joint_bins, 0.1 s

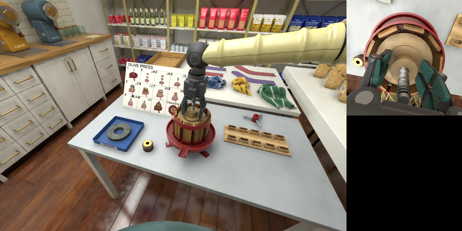R joints 122 27 71 110 -64 -78 -94, 631 23 969, -1 0 -100, -19 -98 0, 61. Torso joints 495. Head 11 40. Camera 134 15 1353, 75 14 -64, 19 -98 0

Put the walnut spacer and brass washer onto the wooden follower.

131 128 130 125 133 124 129 138 127 128 128
